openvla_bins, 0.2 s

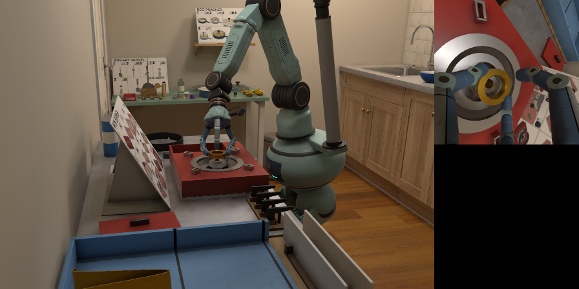R 0 15 1378, -2 89 -45, -88 -23 -42, 50, tips 0 -39 147, 20 12 144, -32 19 147. Base. Camera 535, 0 -96 -29

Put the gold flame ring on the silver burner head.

128 132 128 129 128 128 65 128 126 128 131 129 128 127 129 128 128 128 128
